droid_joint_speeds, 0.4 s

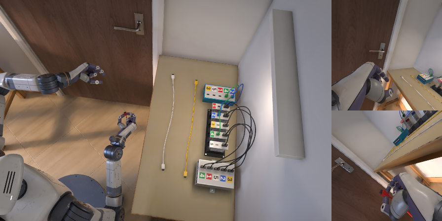R joints 6 13 -22 122 -18 -42 115, 583 -90 760, 70 71 -11, 71 -70 1, 4, tips 17 32 107, 18 57 109, 7 45 62, -10 43 56, -22 42 51. L joints 94 40 -68 113 50 -63 109, 597 21 1009, 34 -74 -58, -94 -27 -21, 10, tips 15 -29 124, 15 -64 125, 7 -44 74, -10 -40 66, -21 -39 60. Torso joints 444. Base. Camera 205 -489 2000, 37 17 -91, 49 -87 4

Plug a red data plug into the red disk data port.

[0.00, 0.00, 0.00, 0.00, 0.00, 0.00, 0.00, 1.00, 0.000, 0.000, 0.000, 0.000, 0.000, 0.000, 0.000, 0.000, 0.000, 0.000, 0.000, 0.000, 0.000, 0.000, 0.000, -0.01, 0.00, 0.00, 0.00, 0.00, 0.00, 0.00, 0.89, 0.000, 0.000, 0.000, 0.000, 0.000, 0.000, 0.000, 0.000, 0.000, 0.000, 0.000, 0.000, 0.000, 0.000, 0.000, 0.089, 0.000, 0.000, 0.000]
